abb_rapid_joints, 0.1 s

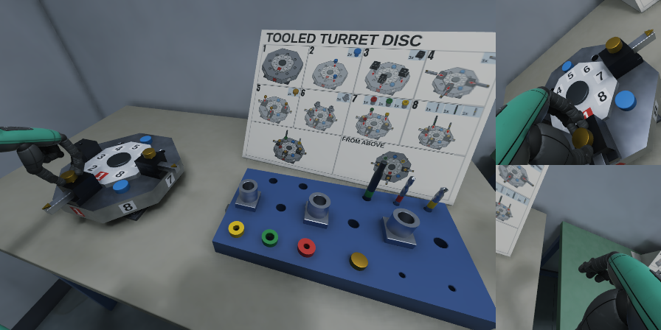R joints 116 87 -56 118 84 -112 48, 372 -401 306, 0 1 -100, 90 -43 0, 96, tips 15 -12 123, 21 106 124, 4 106 125, -13 107 122, -28 104 102. L joints 101 122 -82 121 95 -62 -2, 350 505 97, 0 0 -100, -100 0 0, 19, tips 16 -29 124, 23 -63 125, 6 -63 125, -10 -40 63, -21 -39 57. Torso joints 219. Base. Head 17 32. Camera 153 26 384, 72 25 -65, 29 -96 -5
T_ROB_R: MoveAbsJ [115.5,87.2,-55.8,118.1,84.0,-112.3,48.2], vmax, fine, tool0;
T_ROB_R: g_MoveTo 96.0;
T_ROB_R: Set_thumb [15.0,-12.0,123.1];
T_ROB_R: Set_index [21.1,105.6,124.2];
T_ROB_R: Set_middle [4.0,106.3,125.3];
T_ROB_R: Set_ring [-12.5,106.7,121.6];
T_ROB_R: Set_little [-28.1,104.4,102.2];
T_ROB_L: MoveAbsJ [100.8,122.1,-82.2,120.6,94.9,-61.9,-1.6], vmax, fine, tool0;
T_ROB_L: g_MoveTo 18.9;
T_ROB_L: Set_thumb [15.9,-29.3,124.0];
T_ROB_L: Set_index [23.2,-63.0,125.2];
T_ROB_L: Set_middle [6.0,-63.4,125.1];
T_ROB_L: Set_ring [-10.0,-40.3,63.1];
T_ROB_L: Set_little [-20.9,-39.1,56.6];
Set_torso [219.2];
Set_base [0.0,0.0,0.0];
Set_head [17.2,31.8];

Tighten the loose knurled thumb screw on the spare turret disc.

T_ROB_R: MoveAbsJ [115.3,87.4,-56.0,118.2,83.9,-112.0,48.2], vmax, fine, tool0;
T_ROB_L: MoveAbsJ [103.0,120.7,-83.7,117.1,100.6,-63.8,-13.3], vmax, fine, tool0;
T_ROB_L: g_MoveTo 4.2;
T_ROB_L: Set_thumb [19.2,-62.8,109.3];
T_ROB_L: Set_index [20.7,-45.9,118.2];
T_ROB_L: Set_middle [5.0,-46.6,117.3];
T_ROB_L: Set_ring [-10.1,-40.3,60.7];
T_ROB_L: Set_little [-19.9,-40.1,54.6];
Set_torso [220.1];
